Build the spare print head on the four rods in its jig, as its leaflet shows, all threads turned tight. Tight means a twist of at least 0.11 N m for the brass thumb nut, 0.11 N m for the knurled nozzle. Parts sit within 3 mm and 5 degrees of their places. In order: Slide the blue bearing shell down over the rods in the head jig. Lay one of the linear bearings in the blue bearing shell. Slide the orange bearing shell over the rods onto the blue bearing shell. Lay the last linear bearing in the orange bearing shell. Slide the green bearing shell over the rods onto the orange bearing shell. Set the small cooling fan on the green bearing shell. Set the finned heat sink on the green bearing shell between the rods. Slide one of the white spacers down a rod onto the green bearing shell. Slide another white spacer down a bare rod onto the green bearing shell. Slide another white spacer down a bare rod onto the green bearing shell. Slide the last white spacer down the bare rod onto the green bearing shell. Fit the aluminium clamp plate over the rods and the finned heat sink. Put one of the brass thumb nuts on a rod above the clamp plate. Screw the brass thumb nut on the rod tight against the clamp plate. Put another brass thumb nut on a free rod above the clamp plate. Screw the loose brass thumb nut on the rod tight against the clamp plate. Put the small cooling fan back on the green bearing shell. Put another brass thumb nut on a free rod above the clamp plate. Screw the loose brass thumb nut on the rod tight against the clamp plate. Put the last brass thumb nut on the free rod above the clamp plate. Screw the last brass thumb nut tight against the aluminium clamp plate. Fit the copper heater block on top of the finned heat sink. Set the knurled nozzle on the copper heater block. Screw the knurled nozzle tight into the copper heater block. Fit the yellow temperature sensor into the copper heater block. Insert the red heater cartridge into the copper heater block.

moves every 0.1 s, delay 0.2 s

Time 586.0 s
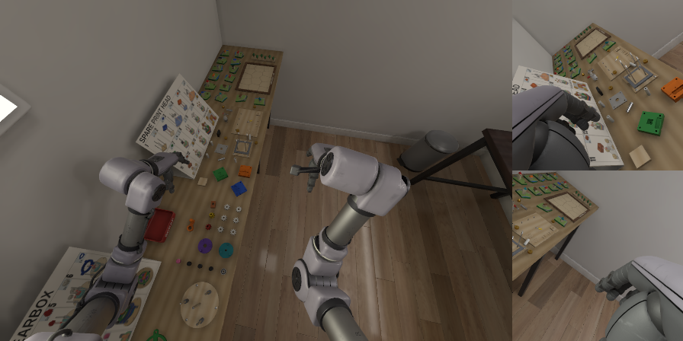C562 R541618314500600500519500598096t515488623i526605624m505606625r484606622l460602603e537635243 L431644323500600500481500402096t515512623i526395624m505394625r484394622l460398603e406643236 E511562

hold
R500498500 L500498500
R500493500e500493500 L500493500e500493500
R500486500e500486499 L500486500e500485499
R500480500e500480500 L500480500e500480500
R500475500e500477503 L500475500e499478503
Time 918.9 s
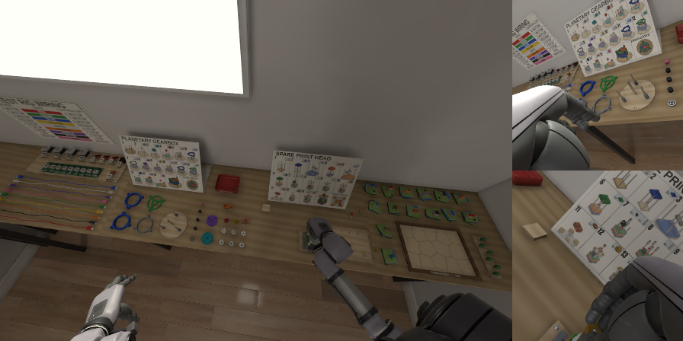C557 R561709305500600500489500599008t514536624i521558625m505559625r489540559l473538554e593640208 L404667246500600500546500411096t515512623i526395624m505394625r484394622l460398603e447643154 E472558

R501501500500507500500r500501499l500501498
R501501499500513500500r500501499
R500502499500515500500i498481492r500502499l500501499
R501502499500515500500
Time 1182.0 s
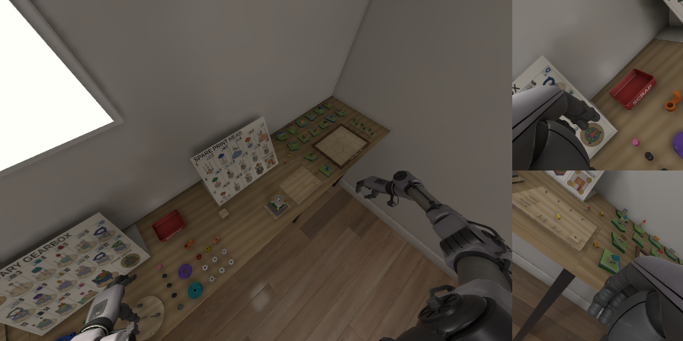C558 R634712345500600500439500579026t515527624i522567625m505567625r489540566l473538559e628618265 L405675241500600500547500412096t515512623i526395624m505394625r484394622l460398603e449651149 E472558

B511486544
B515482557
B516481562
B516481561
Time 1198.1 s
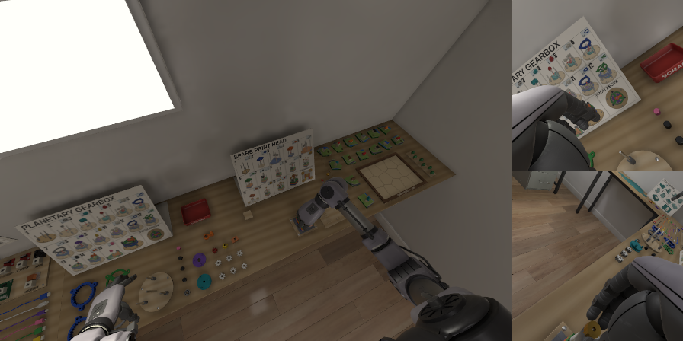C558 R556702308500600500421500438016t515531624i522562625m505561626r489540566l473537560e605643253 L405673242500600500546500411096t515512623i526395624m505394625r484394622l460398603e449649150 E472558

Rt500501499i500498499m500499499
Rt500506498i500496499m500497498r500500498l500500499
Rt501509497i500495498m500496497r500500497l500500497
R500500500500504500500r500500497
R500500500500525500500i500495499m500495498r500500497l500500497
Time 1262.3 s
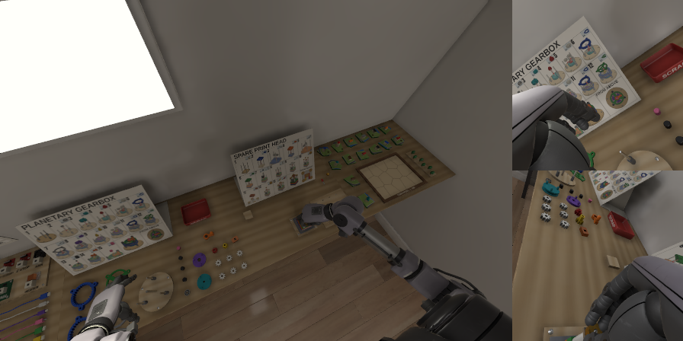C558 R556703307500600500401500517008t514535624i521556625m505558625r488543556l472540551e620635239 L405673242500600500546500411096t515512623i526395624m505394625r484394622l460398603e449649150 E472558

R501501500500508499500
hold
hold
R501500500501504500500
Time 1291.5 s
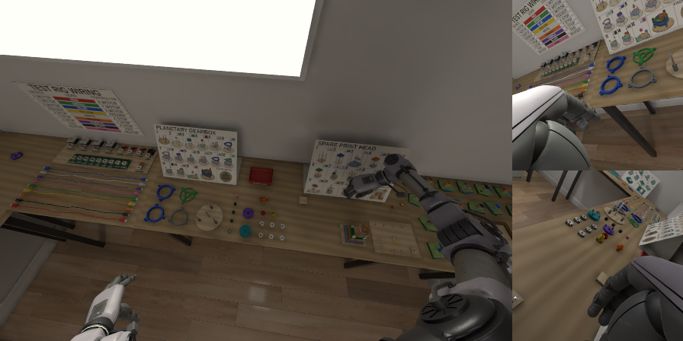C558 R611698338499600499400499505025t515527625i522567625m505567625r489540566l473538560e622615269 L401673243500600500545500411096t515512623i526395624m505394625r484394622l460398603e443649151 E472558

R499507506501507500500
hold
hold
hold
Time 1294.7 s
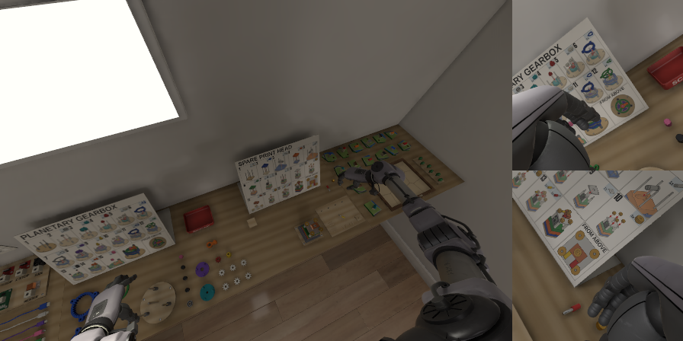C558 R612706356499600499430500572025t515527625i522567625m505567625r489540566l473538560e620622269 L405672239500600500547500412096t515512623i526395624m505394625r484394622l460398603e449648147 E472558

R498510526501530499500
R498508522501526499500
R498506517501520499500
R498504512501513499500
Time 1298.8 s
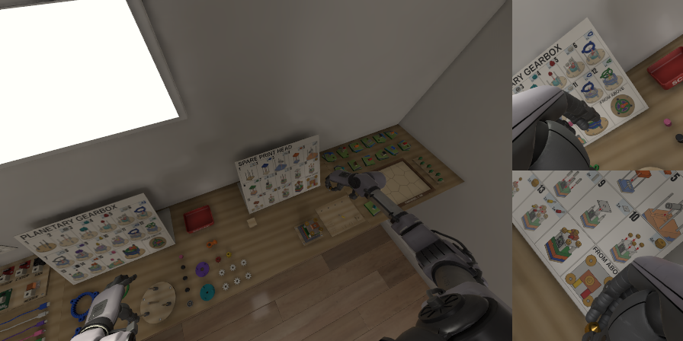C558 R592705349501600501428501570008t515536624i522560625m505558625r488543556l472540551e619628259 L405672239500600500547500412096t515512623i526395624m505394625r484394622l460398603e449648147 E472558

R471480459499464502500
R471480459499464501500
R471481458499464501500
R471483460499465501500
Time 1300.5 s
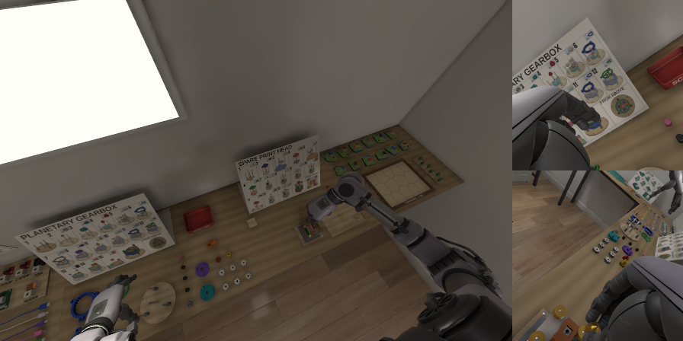C558 R562688306500600500414500449008t515536624i522560625m505558625r488543556l472541551e623627254 L405672239500600500547500412096t515512623i526395624m505394625r484394622l460398603e449648147 E472558

R506508492
R504508494
R502506497
hold
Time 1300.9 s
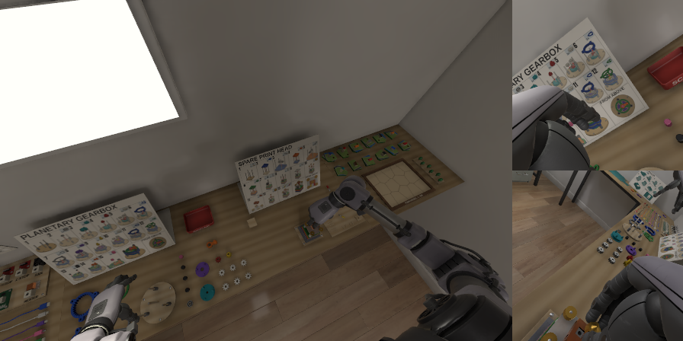C558 R564692303500600500414500449008t515536624i522560625m505558625r488543556l472541551e625626252 L405672239500600500547500412096t515512623i526395624m505394625r484394622l460398603e449648147 E472558

hold
hold
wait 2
R500502500
R500503501
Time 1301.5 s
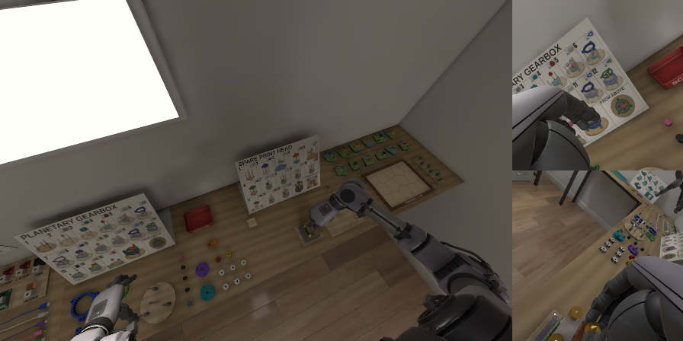C558 R564693302500600500414500449008t515536624i522560625m505558625r488543556l472541551e625626251 L405672239500600500547500412096t515512623i526395624m505394625r484394622l460398603e449648147 E472558

R500503500
R500502500
hold
hold
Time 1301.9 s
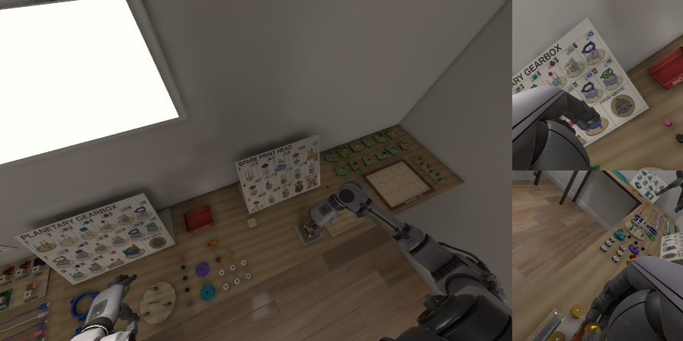C558 R564694302500600500414500449008t515536624i522560625m505558625r488543556l472541551e624627251 L405672239500600500547500412096t515512623i526395624m505394625r484394622l460398603e449648147 E472558

hold
R498499500500525499500t502512496i499493498m500494498
R497499500500548499500t502513496
R499498499500556500500
R498498499501554501500i499492497
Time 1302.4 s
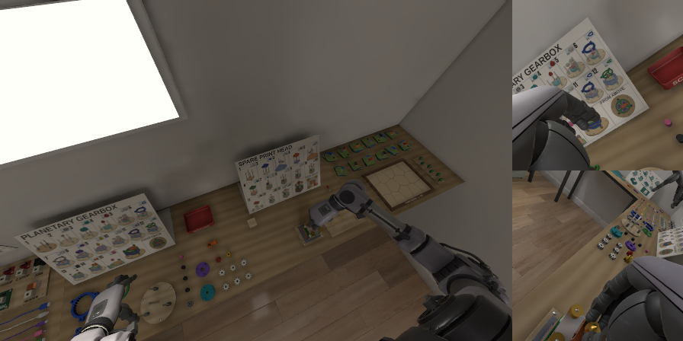C558 R564694302501600500408501461008t515536624i522560625m505558625r488543556l472541551e627625249 L405672239500600500547500412096t515512623i526395624m505394625r484394622l460398603e449648147 E472558

R499498500501553501500
R500499500501553501500
R500500500502555500500
R500501500502557499500
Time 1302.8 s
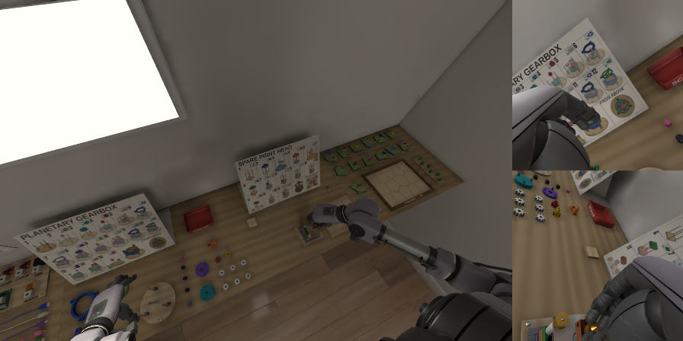C558 R564694302501600499408501538008t515536624i522559625m505558625r488543556l472541551e635617237 L405672239500600500547500412096t515512623i526395624m505394625r484394622l460398603e449648147 E472558

R499500499501560500500
R499500499501561500500
R499500500501560499500
R499500500500560499500
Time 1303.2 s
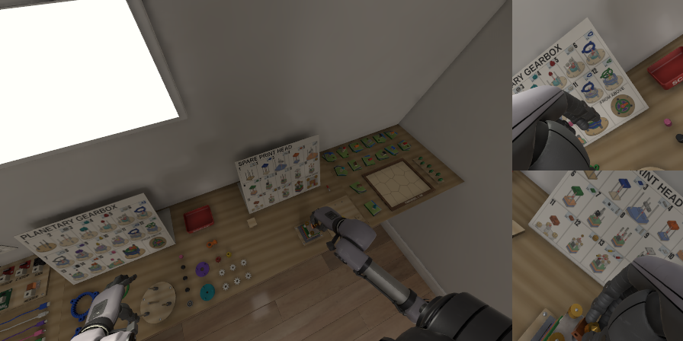C558 R564694302499600499465501594008t515536624i522559625m505558625r488543556l472541551e615636210 L405672239500600500547500412096t515512623i526395624m505394625r484394622l460398603e449648147 E472558

R499500501500561499500
R500499501500560498500
R500499501500559499500
R500501501500559499500
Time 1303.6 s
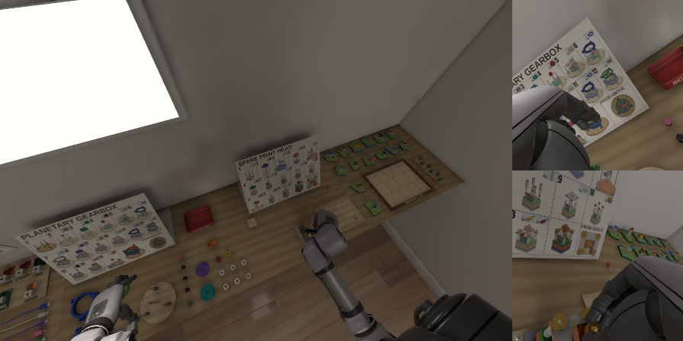C558 R563694302499600500551501586008t515536624i522559625m505558625r488543556l472541551e579649203 L405672239500600500547500412096t515512623i526395624m505394625r484394622l460398603e449648147 E472558

R500500501499547499500
R500499501499522499500
hold
R501500500500501499500
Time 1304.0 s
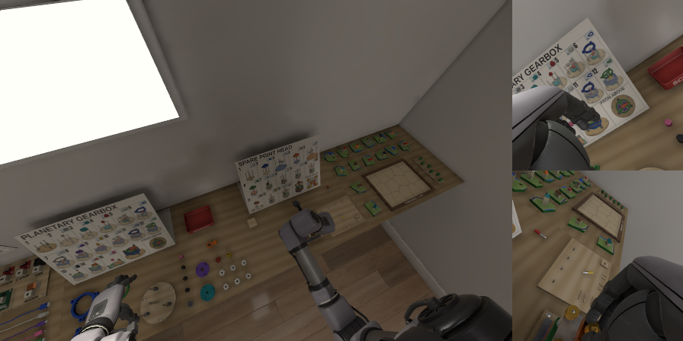C558 R563695302499600501597501525008t515536624i522559625m505558625r488543556l472541551e563654218 L405672239500600500547500412096t515512623i526395624m505394625r484394622l460398603e449648147 E472558

hold
hold
R500499500500494500500t501510496i500495498m500496498
R500498500500485500500t500503499i500498499m500499499
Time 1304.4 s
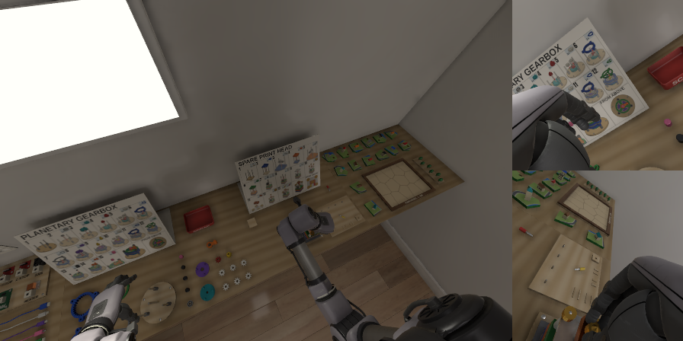C558 R564694302500600500598500519008t515536624i521559625m505558625r488543556l472541551e563654220 L405672239500600500547500412096t515512623i526395624m505394625r484394622l460398603e449648147 E472558

R500497499500468500500t500499500i500501500m500501500
R501497499500452500500
R501498499500443500500i500501500m500501500
R500499500500441500500t500499500i500501500m500501500
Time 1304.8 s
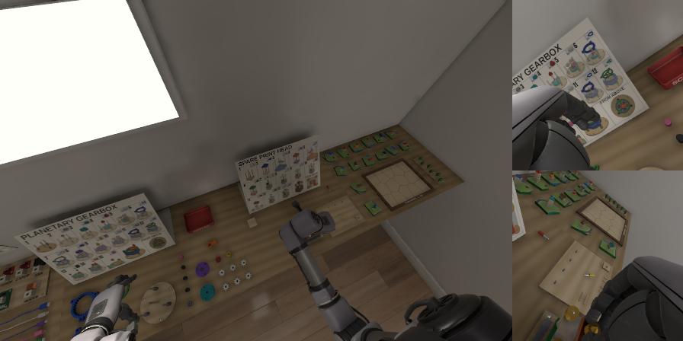C558 R563694302500600500591500542010t515534625i522560625m505558625r488543556l472541551e565654214 L405672239500600500547500412096t515512623i526395624m505394625r484394622l460398603e449648147 E472558

R500500500500440501500t500497500i500503500m500503500
R500500499500441501500t500494500i500505500m500505500r500499503l500499502
R501499499501441501500t500496500i500503500r500499505l501498505
R500499499500442501500r500499505l501498506
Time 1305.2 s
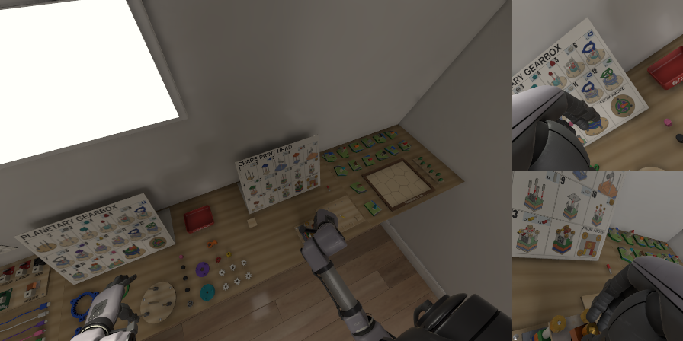C558 R563694302501600499529501596014t515532625i522562625m505560625r488543556l472541551e586648203 L405672239500600500547500412096t515512623i526395624m505394625r484394622l460398603e449648147 E472558

R501499500500440501500r500499505l500498505
R501499501499442502500r500499505l500499503
R501499501499445502500r500499504l500500502
R500499501499449501500t500501500
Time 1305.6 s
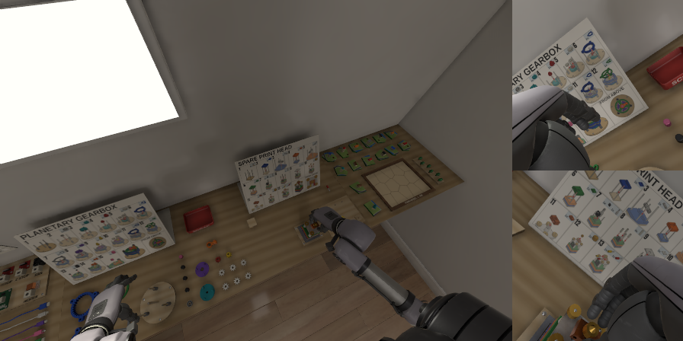C558 R564693302501600500445500584021t515529625i522565625m505564625r488541562l473538557e622631215 L405672239500600500547500412096t515512623i526395624m505394625r484394622l460398603e449648147 E472558

R498499500499449500500l500500501
R498498500499448501500
R499499501499445501500
R501502501499443501500
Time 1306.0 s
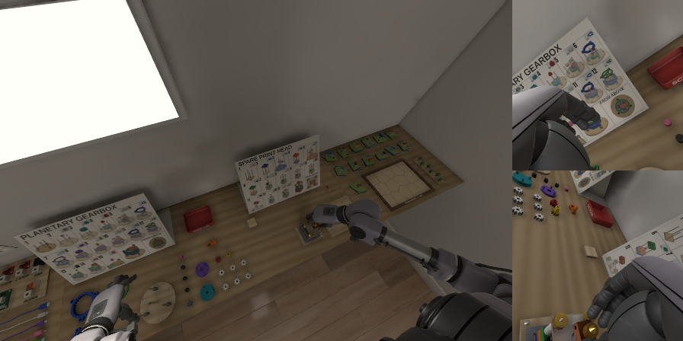C558 R564694302502600501402501521020t515529625i522565625m505564625r489540566l473538559e636615241 L405672239500600500547500412096t515512623i526395624m505394625r484394622l460398603e449648147 E472558

R501502500498455501500
R500501500498476500500
hold
R501500500
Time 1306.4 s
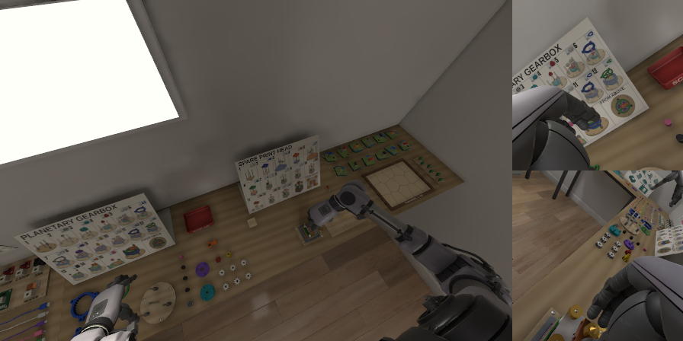C558 R564694302499600501415500448020t515529625i522565625m505564625r489540566l473538559e624627250 L405672239500600500547500412096t515512623i526395624m505394625r484394622l460398603e449648147 E472558

hold
hold
Rt500502500i500499500m500498500
Rt500506500i500496500m500495500
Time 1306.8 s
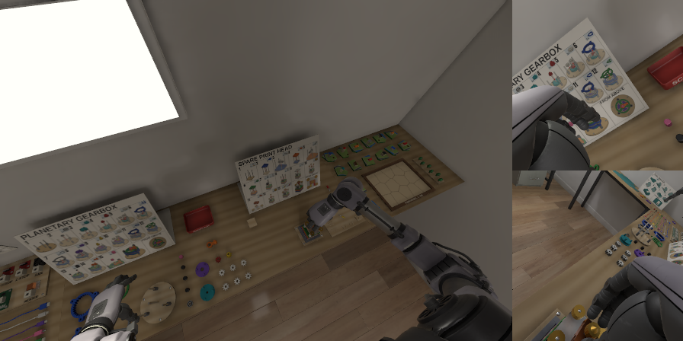C558 R564694302500600500418500443020t515529625i522565625m505564625r489540566l473538559e621629251 L405672239500600500547500412096t515512623i526395624m505394625r484394622l460398603e449648147 E472558

Rm500495500
Rt500505500i500496500m500494500
Ri500496500m500494500
Rt500500499i500495500m500500499
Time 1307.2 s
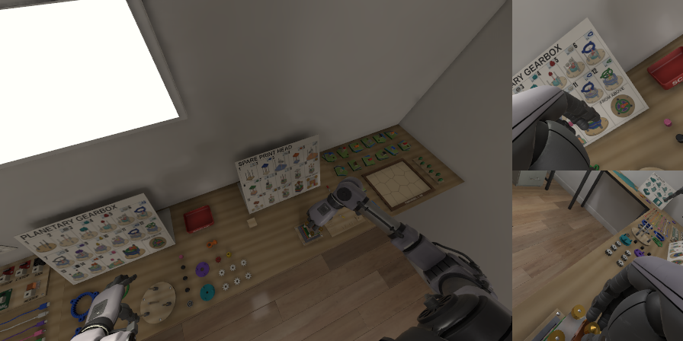C558 R564694302500600500418500443012t515534625i522561625m505560626r489540566l473538559e621629251 L405672239500600500547500412096t515512623i526395624m505394625r484394622l460398603e449648147 E472558

Rt500505498i500499499m500498498
Rt501511497i500498499m500495498r500500499l500500499
Rt501513497i500497499m500494498r500500497l500500497
Rt501511497i500496499
R500500500500504500500i500495498r500500497l500500498
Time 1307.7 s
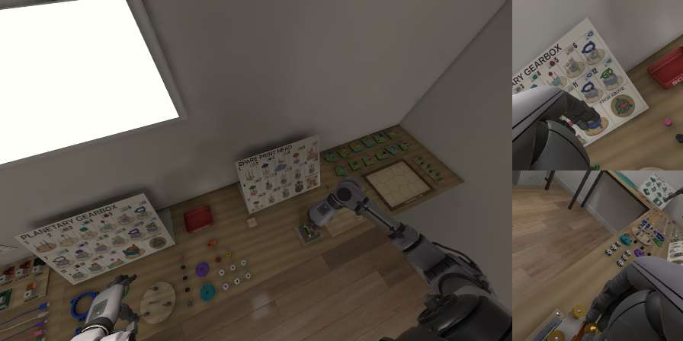C558 R564694302500600500418500443009t515535624i522560625m505558625r489540565l473538559e621629251 L405672239500600500547500412096t515512623i526395624m505394625r484394622l460398603e449648147 E472558

R499500499500525500500r500500497l500500498
R498499499500547500500l500500498
R500498498500554500500t501511496i500495498m500493497r500500497l500500498
R499498499501554500500t501513496i500494498m500492497l500501498
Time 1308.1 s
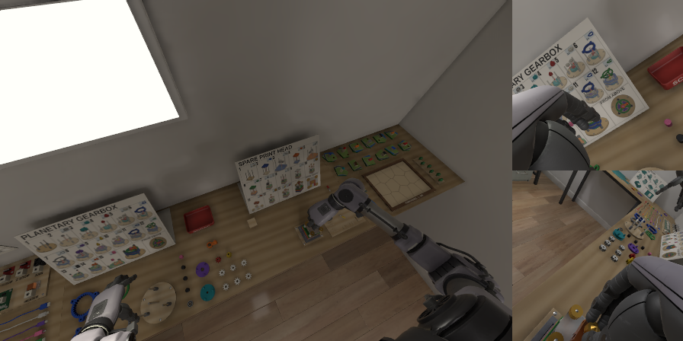C558 R564694303501600500410500457008t515536624i522560625m505558626r489540561l473538556e625626250 L405672239500600500547500412096t515512623i526395624m505394625r484394622l460398603e449648147 E472558

R498499500501553501500t501514495r500501497l500501498
R499499500501553501500l500501498
R501500500501554501500r500501498l500501498
R500500500502557500500i499493498m500492496r500501499
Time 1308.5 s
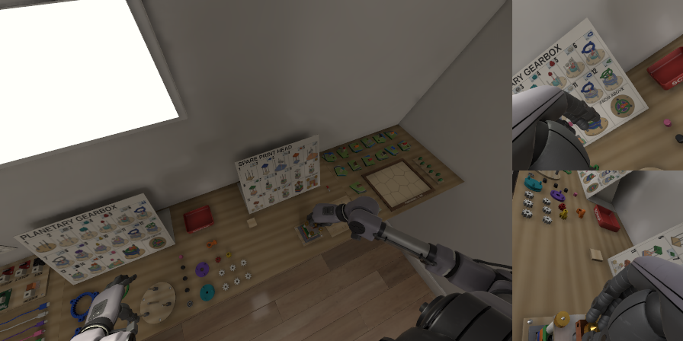C558 R564694302501600499406501533008t515536624i522560625m505558626r488541558l473538553e635616238 L405672239500600500547500412096t515512623i526395624m505394625r484394622l460398603e449648147 E472558

R499501499501560499500
R498501499501562499500
R499500500501561499500
R499500500500562499500
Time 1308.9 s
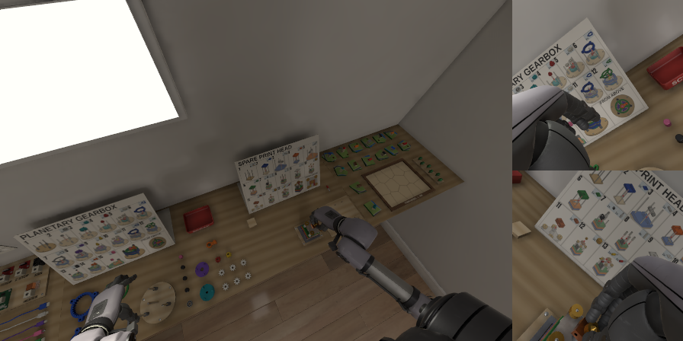C558 R564694302500600499460501592008t515536624i522560625m505558626r488542556l472539551e617634212 L405672239500600500547500412096t515512623i526395624m505394625r484394622l460398603e449648147 E472558

R499500500500562499500
R499499501500561499500
R500499501500561499500
R501500501500562499500
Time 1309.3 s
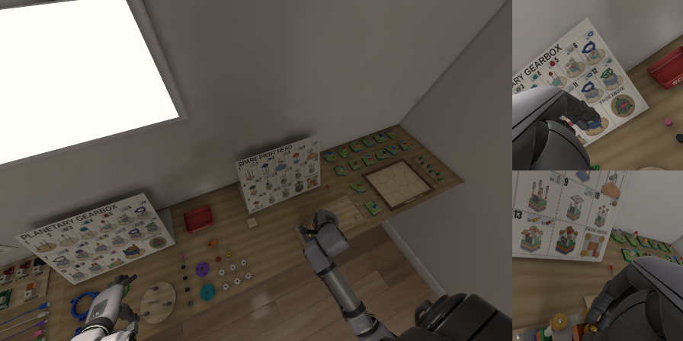C558 R563694302499600500547501588008t515536624i522560625m505558625r488542556l472539551e580649203 L405672239500600500547500412096t515512623i526395624m505394625r484394622l460398603e449648147 E472558

R500500501499549498500
R500500501499526498500
R501500500
hold
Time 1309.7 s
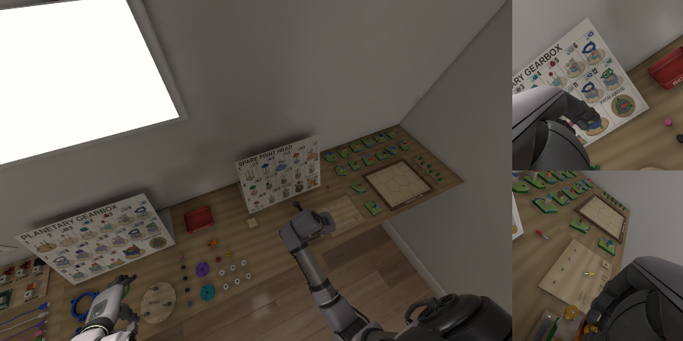C558 R563694302499600501597501525008t515536624i522559625m505558625r488542556l472539551e564654218 L405672239500600500547500412096t515512623i526395624m505394625r484394622l460398603e449648147 E472558

hold
R500500500500494500500t502511497i500495499m500495498r500501500l500501500
R500499500500486500500t501504499i500498499m500498499
R500499499500468500500t500499500i500500499m500501500r500499500l500499500
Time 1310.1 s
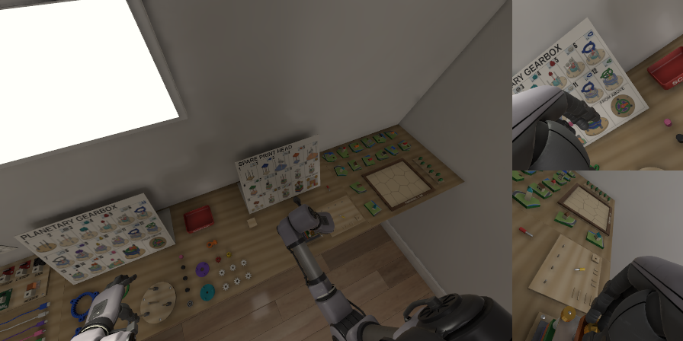C558 R564694302500600500598500519008t515536624i522559625m505558625r488542556l472539551e563655220 L405672239500600500547500412096t515512623i526395624m505394625r484394622l460398603e449648147 E472558

R500498499500451500500i500501500r500499500l500499500
R501498499500443500500t499500500m500501500
R500499500500442501500t499500500i500501500m500501500
R500499500500440501500t500498500i500502500m500503500
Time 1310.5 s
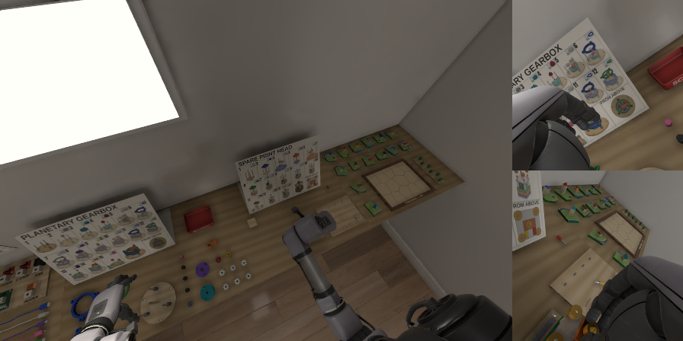C558 R563694302500600499580500559011t515534625i522561625m505559626r488542556l472539551e568653210 L405672239500600500547500412096t515512623i526395624m505394625r484394622l460398603e449648147 E472558

R500499499501440501500t500495499i500504500m500506500r500499502l500500502
R501500499501442501500r500499505l500499505
R501500499500442501500t500497500i500501500m500503500r500499505l500498505
R501499500499442501500r500499506l500499505
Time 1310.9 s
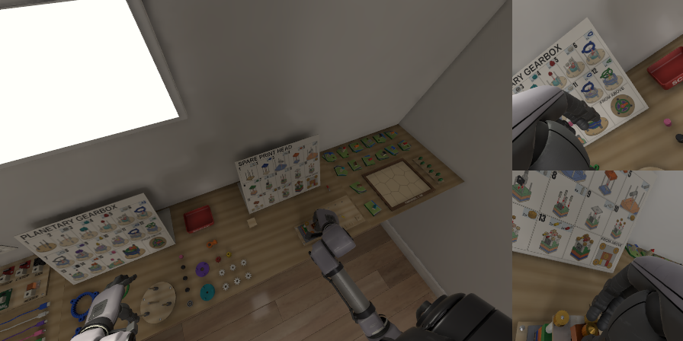C558 R563694302501600499518501598014t515532625i522562625m505561626r488542556l472539551e595645203 L405672239500600500547500412096t515512623i526395624m505394625r484394622l460398603e449648147 E472558

R500499501499443502500r500499505
R500499501499443502500l500500502
R500498501499445501500
R499498501499447501500l500500501
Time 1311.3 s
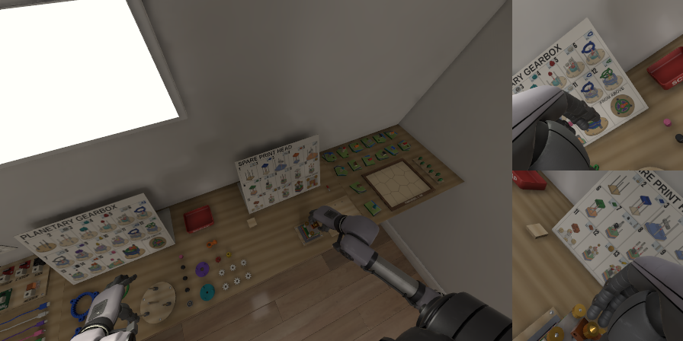C558 R564694302501600500430501571021t515528624i522564625m505565626r489540564l473538558e628626222 L405672239500600500547500412096t515512623i526395624m505394625r484394622l460398603e449648147 E472558

R498498500499446501500
R499500500499445501500r500500501
R501502501499443501500
R500502501498457501500
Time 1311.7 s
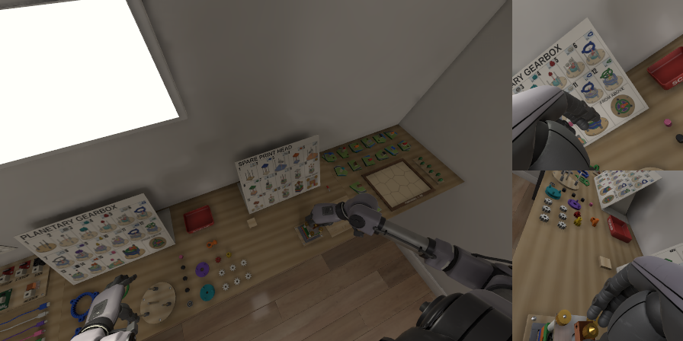C558 R564693302501600501400501500021t515528625i522564625m505565626r489540565l473538559e634616245 L405672239500600500547500412096t515512623i526395624m505394625r484394622l460398603e449648147 E472558

R500500500498478500500
hold
R501500500
Rt500501500m500499500
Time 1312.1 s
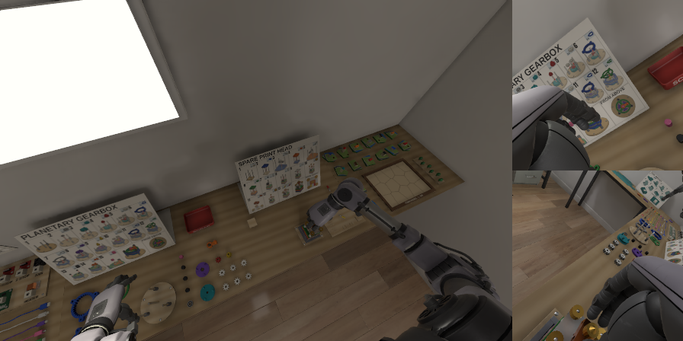C558 R564694302500600500418500443021t515528625i522564625m505565626r489540566l473538559e622629251 L405672239500600500547500412096t515512623i526395624m505394625r484394622l460398603e449648147 E472558

Rt500504500i500497500m500495500
Rt500506500i500496500m500494500
Ri500496500m500494500
Rt500505500i500496500m500494500
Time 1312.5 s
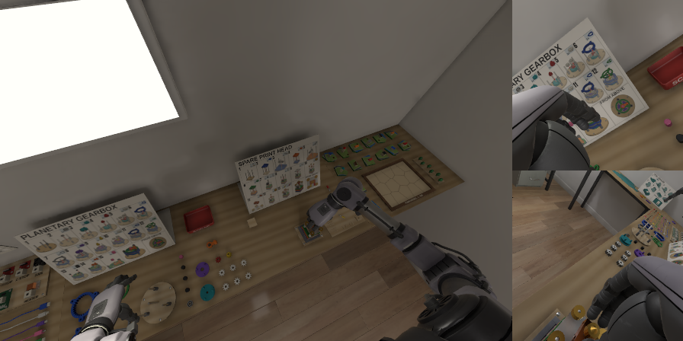C558 R564694302500600500418500443019t515530625i522564625m505563626r489540566l473538559e621630251 L405672239500600500547500412096t515512623i526395624m505394625r484394622l460398603e449648147 E472558

Rt500501500i500496500m500499499
hold
Rt501507498i500498499m500496498r500500499
Rt501512496i500497498m500493498r500500497l500500498
Ri500496498
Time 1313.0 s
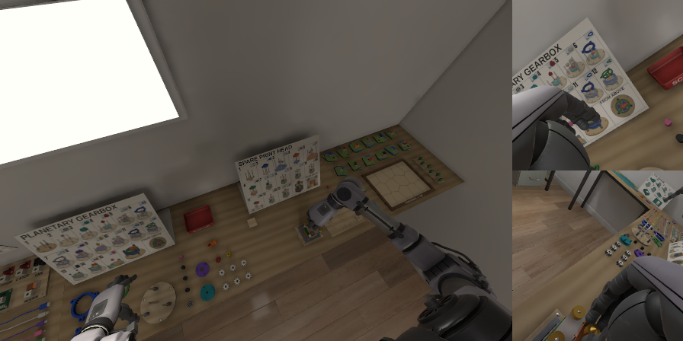C558 R564694302500600500418500443011t515533625i521559626m505559625r489540566l473538559e621630251 L405672239500600500547500412096t515512623i526395624m505394625r484394622l460398603e449648147 E472558

Rt501510497r500500497l500500497
R500500500501516500500r500500497
R499499499501540500500r500500497l500500498
R500499499500553500500t501510497r500500497l500500498
